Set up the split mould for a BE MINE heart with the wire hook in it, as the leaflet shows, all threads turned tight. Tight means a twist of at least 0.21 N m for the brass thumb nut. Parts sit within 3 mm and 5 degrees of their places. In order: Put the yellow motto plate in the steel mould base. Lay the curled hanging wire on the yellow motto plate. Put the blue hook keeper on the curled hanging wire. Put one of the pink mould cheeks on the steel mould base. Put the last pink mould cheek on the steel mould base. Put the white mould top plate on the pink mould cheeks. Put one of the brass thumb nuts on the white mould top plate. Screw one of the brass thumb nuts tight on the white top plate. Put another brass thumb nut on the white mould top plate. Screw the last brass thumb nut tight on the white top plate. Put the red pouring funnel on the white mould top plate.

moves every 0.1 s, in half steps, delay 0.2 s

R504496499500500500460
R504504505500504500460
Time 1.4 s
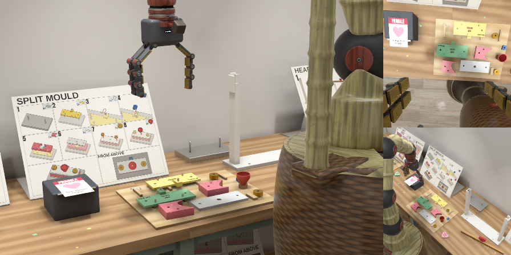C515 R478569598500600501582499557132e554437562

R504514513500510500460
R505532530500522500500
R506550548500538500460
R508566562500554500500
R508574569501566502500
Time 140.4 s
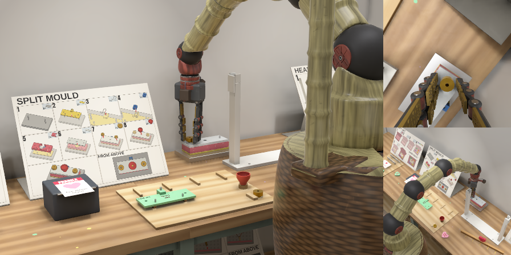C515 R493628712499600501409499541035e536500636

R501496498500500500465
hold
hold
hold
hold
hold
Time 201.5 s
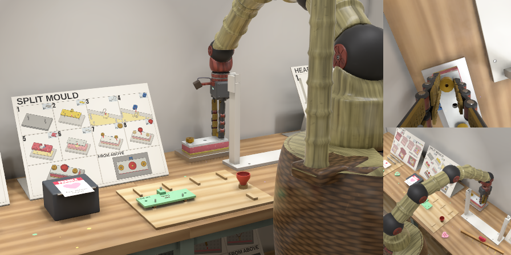C515 R518629726499600500502500400025e549502643

hold
R502496499500500500510
hold
hold
hold
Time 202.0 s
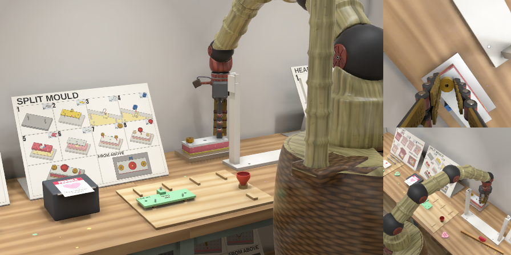C515 R518629726499600500491500400025e550502643

hold
hold
hold
R499496496502472499500
R499496496502428499500
R501496498500398500500
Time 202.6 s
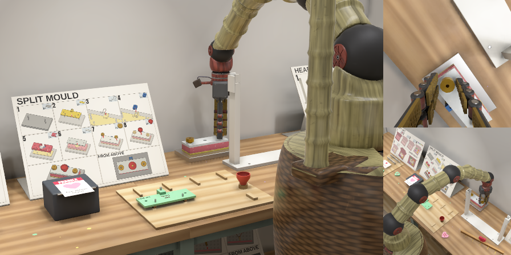C515 R518629726499600500492500400035e550502643

R501496498500390500500
R501496498501390502500
R501496498501390502500
R502496499500390500500
R501496498500388500500
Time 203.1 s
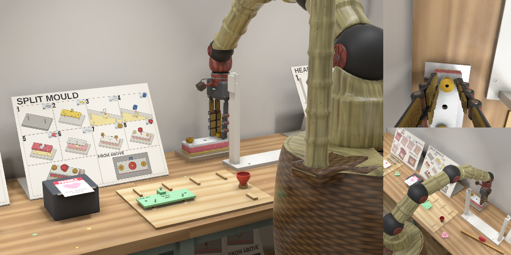C515 R518629726499600499573500432035e550502644

R499496498501388502500
R501494498502390501500
R501494498502390501500
R499494498502388499500
R499498498500388500500
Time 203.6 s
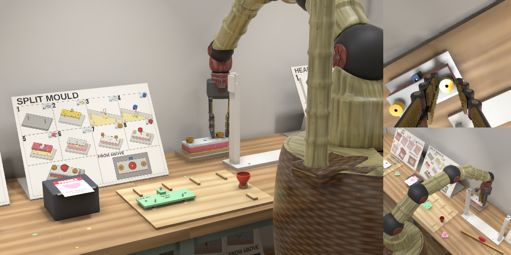C515 R519629726500600499597500524035e550502643

R499498498500390500500
R499496498500390500500
R499494498502390501500
R499494498501390502500
R501496498501390502500
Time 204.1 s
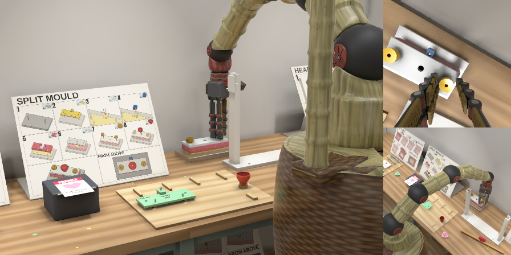C515 R518629726501600499532500595035e549503643

R499496498500388500500
R499496498502388499500
R499496498502390501500
R501496496501390502500
R501496496500416500500
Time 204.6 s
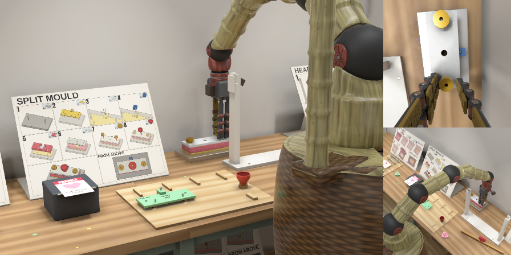C515 R518628726501600500438500579035e549502643

R499496498500460500500
R499498498500490500500
hold
R501496496500500500465
hold
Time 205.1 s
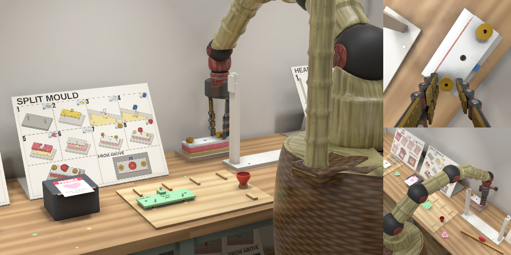C515 R518629726501600500409501542035e549503643

hold
hold
hold
hold
hold
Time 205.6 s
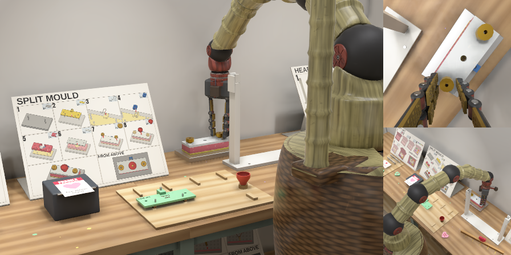C515 R518628726501600500409501542030e549502643

hold
hold
R499496498502530499500
R499496498502578499500
R499496498500612500500
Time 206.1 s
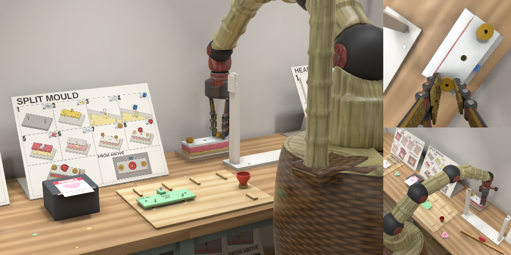C515 R518628726501600500410501543025e549502643

R499496498500622500500
R499496498500622500500
R499496498500622500500
R500496500499622498500
R500496500499622498500
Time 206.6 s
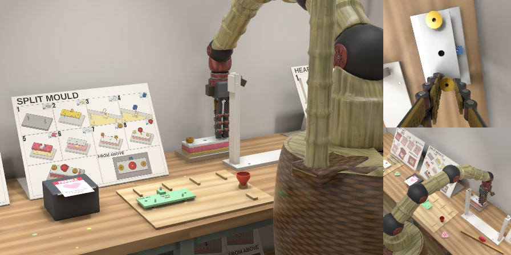C515 R518629726501600500486500599025e549502643

R500496500500622500500
R500496500500622500500
R500496500500622500500
R500496500500622500500
R500496500500624500500
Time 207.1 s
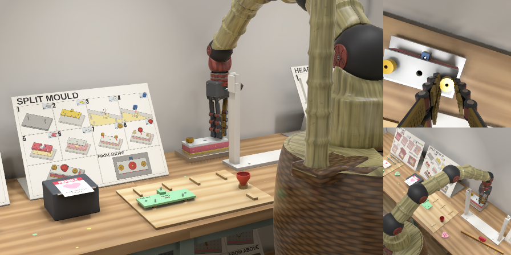C515 R518629726501600499581500558025e549503644

R502496499500624500500
R502496499500622500500
R502496499500622500500
R502496499499622498500
R502496499499622498500
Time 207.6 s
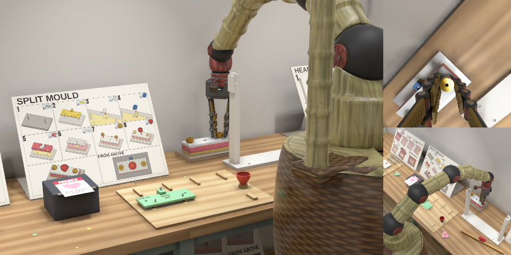C515 R518629726499600499589500455025e550502644

R502496499499622498500
R502496499499622498500
R502496499499592498500
R501496498499546498500
hold
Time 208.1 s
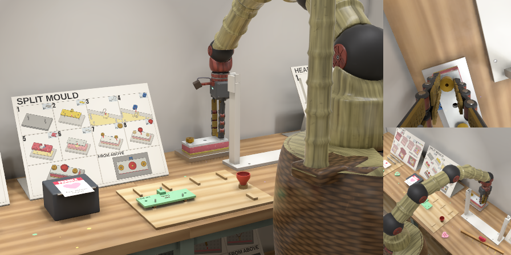C515 R518629726499600500502500400025e549502643

hold
R503496497498500501510
hold
hold
hold
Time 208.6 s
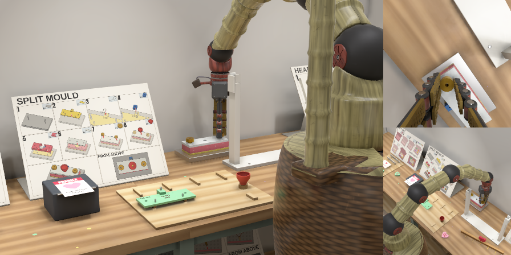C515 R518629726499600500491500400025e550502643

hold
R501496498
hold
R499496498500470500500
R499496498502422501500
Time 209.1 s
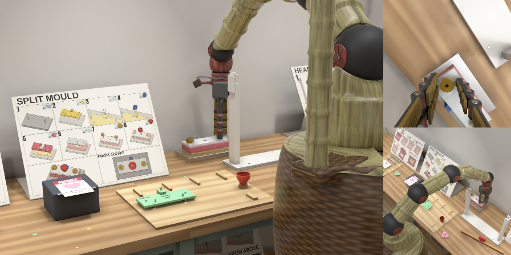C515 R518629726499600500491500400035e550502643

R501496498502388501500
R501496498500380500500
R501496498500378500500
R501496498501378502500
R501496498501378502500
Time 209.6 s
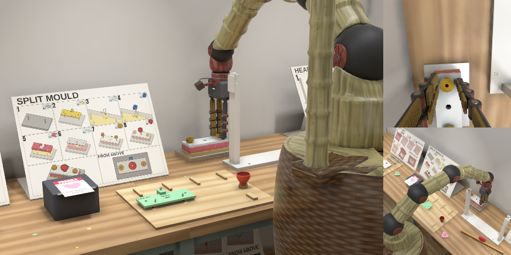C515 R518629726500600499564500423035e549503644

R502496499502378499500
R499496498502378499500
R499496498501378502500
R499496498501378502500
R501496498500378500500
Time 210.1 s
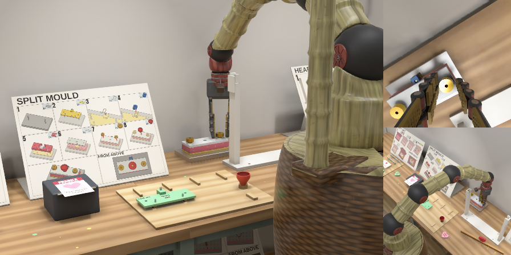C515 R518629726500600499598500522035e549503644

R499496498502378499500
R499496498502378501500
R499496498501378502500
R499496498500378500500
R499496498502378499500
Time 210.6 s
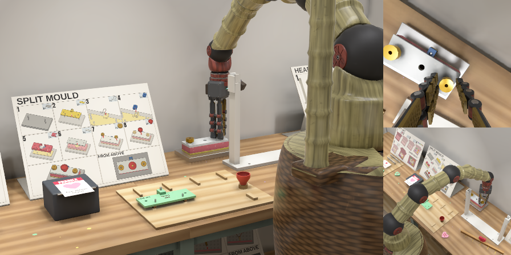C515 R518629726500600500525500597035e549503644

R499496498502378501500
R501494498501380502500
R501496496500380500500
R501498496500408500500
R499498496500454500500
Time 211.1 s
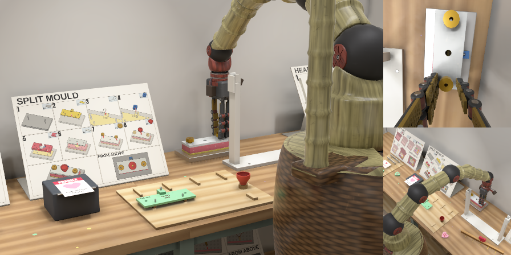C515 R518628726500600500426500568035e549502643

hold
hold
R501494498501502502465
hold
R501496498500500500500
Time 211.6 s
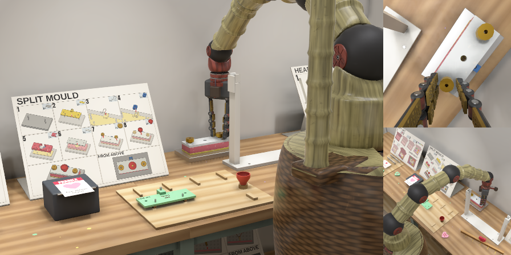C515 R518629726501600500409500542035e549502643

hold
hold
hold
hold
hold
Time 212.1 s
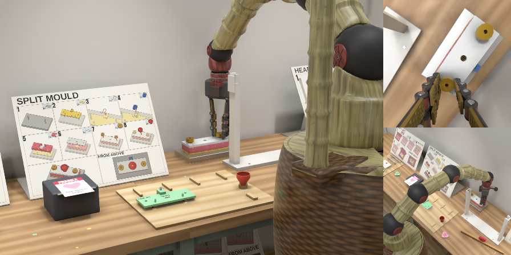C515 R518629726500600500409500542026e549502643

hold
R499496498502530499500
R501496498500578500500
R502496499500610500500
R502496499500620500500
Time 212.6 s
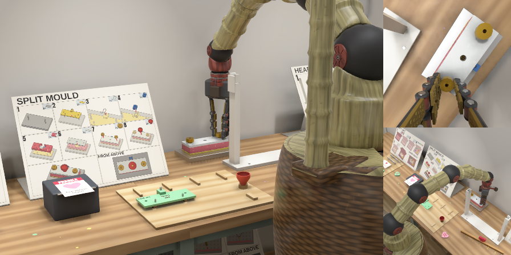C515 R518629726501600501416500555025e549502643

R502496499499622498500
R502496499499622498500
R501496498498622499500
R501496498498622501500
R501496498500622500500
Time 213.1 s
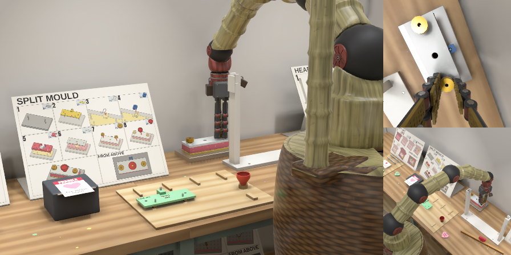C515 R518629726501600500508500600025e549503643

R501496498500622500500
R501496498499622498500
R501496498499622498500
R501496498500622500500
R501496498500622500500
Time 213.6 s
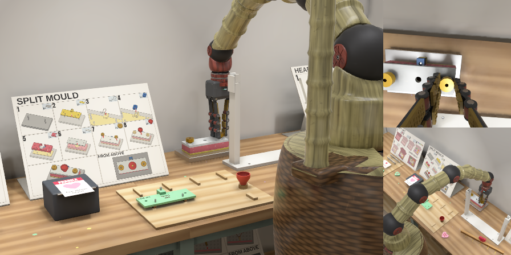C515 R518629726500600499592500539025e549503644

R501496498500622500500
R499496498499622498500
R499496498499622498500
R499496498499622498500
R499496498500622500500
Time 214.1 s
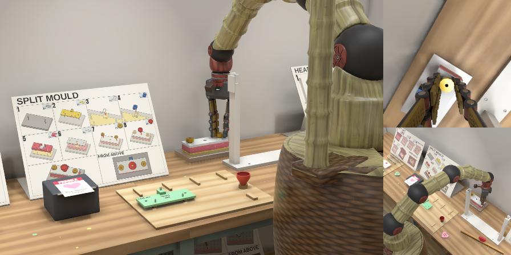C515 R518629726500600499577500436025e550502644

R499496498500622500500
R499496498499592498500
R500496500500546500500
hold
hold
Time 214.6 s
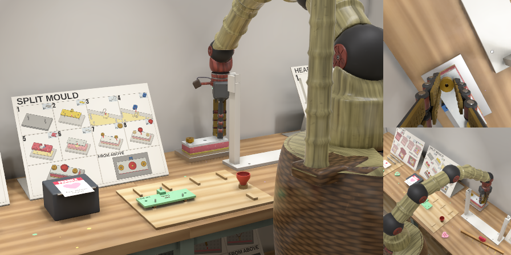C515 R518629726500600500493500400025e549502643

R502496499500500500510
hold
hold
hold
hold
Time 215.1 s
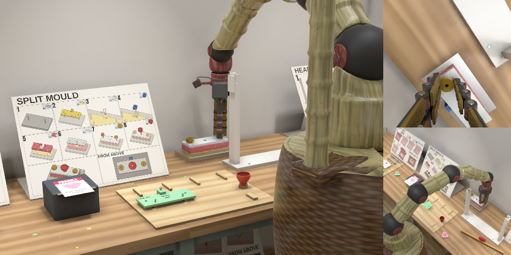C515 R518629726499600500491500400029e550502643

hold
R499496496500488500500
R499498496500450500500
R501498496500412500500
R501496498500394500500
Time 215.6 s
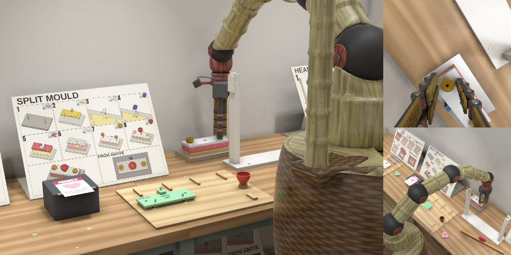C515 R518629726499600500505500400035e549502643

R501496498501390502500
R501496498501390502500
R501496498501388502500
R500496500502388499500
R501496498502390499500
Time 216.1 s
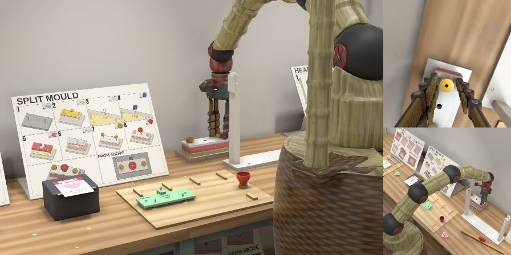C515 R518629726499600499586500448035e550503644

R501496498500390500500
R499494498501390502500
R499496498501390502500
R499496498500388500500
R501496498502388499500
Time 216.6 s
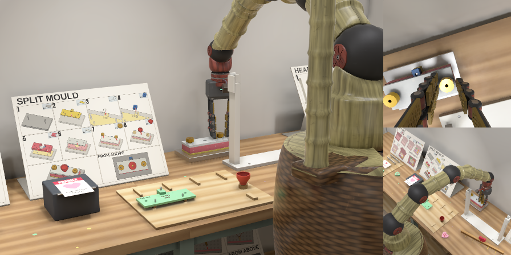C515 R518629726500600499590500543035e549503644

R499496498502390501500
R499496498501390502500
R499496498500390500500
R501498498500390500500
R499496498502388501500
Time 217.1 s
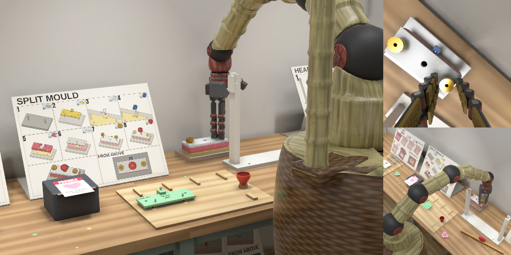C515 R518629726501600500513500599035e549503644

R499496498502388501500
R499494498501390502500
R501496496500390500500
R501498496500400500500
R499496496502438499500
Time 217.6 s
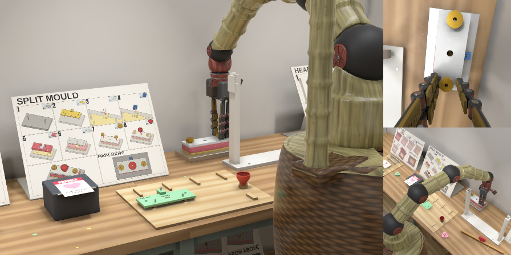C515 R518629726500600500424500565035e549503643

R499496498500476500500
hold
hold
R501496498502502501465
hold
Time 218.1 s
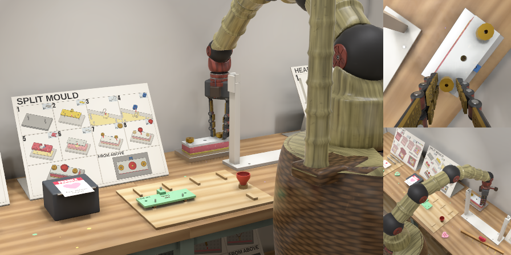C515 R518629726501600500409501542035e549503644

R501496498500500500500
hold
hold
R499496498
hold
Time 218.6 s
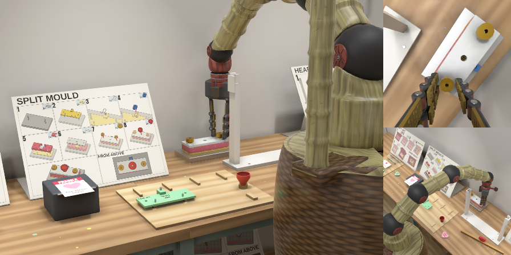C515 R518629726500600500409500542026e549503643

hold
hold
hold
R499494496500512500500
R499494498500554500500
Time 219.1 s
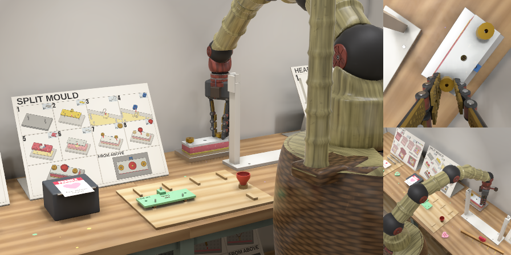C515 R518629726500600500409500542024e549503643

R499494498500596500500
R499494498500618500500
R499494498499622498500
R499494498499622498500
R499494498499622498500
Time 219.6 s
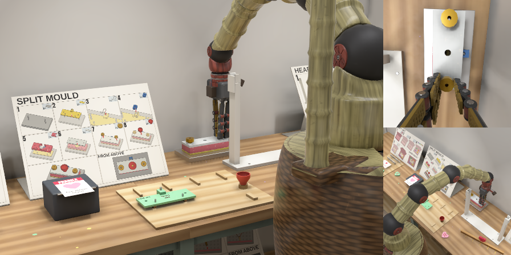C515 R519629726501600500465500594024e549503643

R499494498500624500500
R499494498500624500500
R499494498500624500500
R500494500500622500500
R500494500500622500500
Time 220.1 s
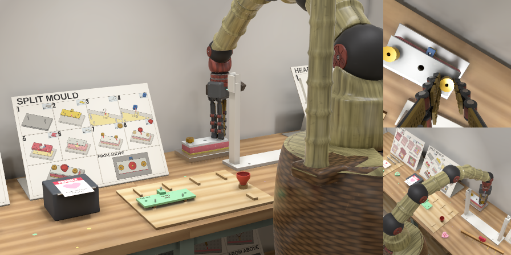C515 R519629726501600500567500574024e549503644

R500494500500622500500
R500494500500624500500
R500494500500624500500
R500494500500624500500
R500494500500622500500
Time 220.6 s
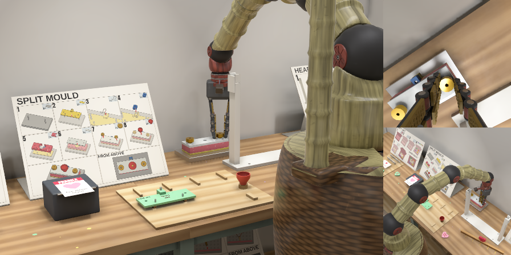C515 R518629726500600499597500475024e549503644

R500494500499622498500
R502494499499616498500
R502494499499588498500
R501496498500470500500
hold
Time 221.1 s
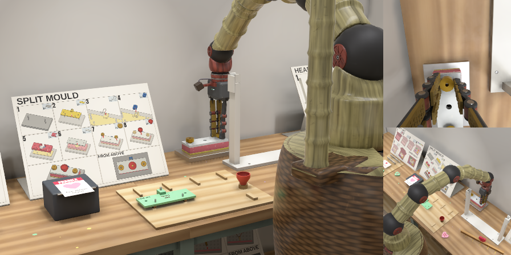C515 R518629726499600499533500406025e549502644

hold
hold
hold
R501496498500510500500
R501496498500522500500
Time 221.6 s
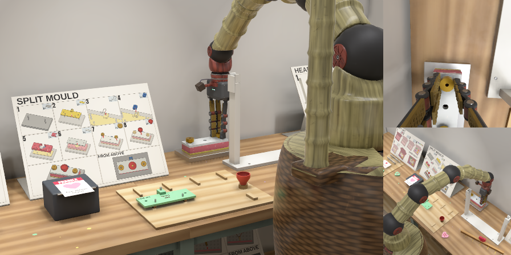C515 R518629726499600499556500417024e549503644

R501496498500528500500
R501496498500530500500
R501496498500530500500
R501496498500530500500
R501496496500520500500
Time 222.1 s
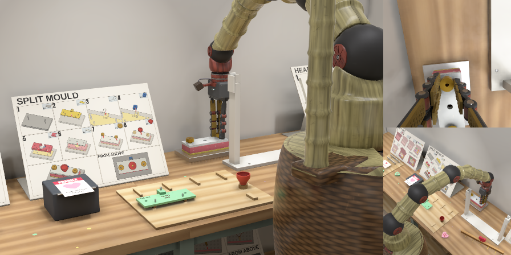C515 R518629726499600499537500407024e549503644

hold
hold
R503496495500502500514
hold
hold
hold
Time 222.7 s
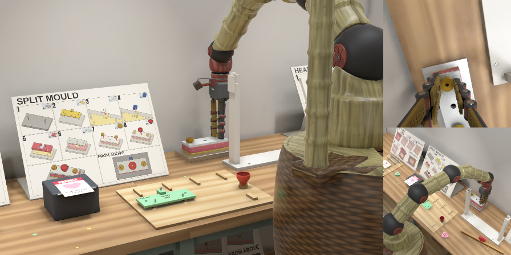C515 R518629726499600500530500404025e550502643

hold
hold
hold
hold
R499496498
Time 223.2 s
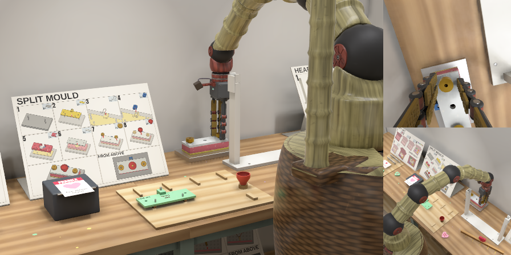C515 R518629725499600499529500404039e550502644

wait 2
R499482498500500500514
R499466496
R493446490
R483440478
R463440459
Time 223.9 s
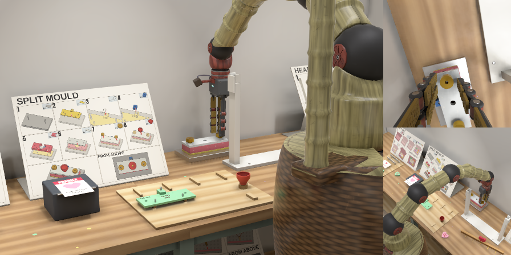C515 R518624725499600499529500404042e550498642

R444454438
R434466422
R435472415499498498500
R443476409
R456480403
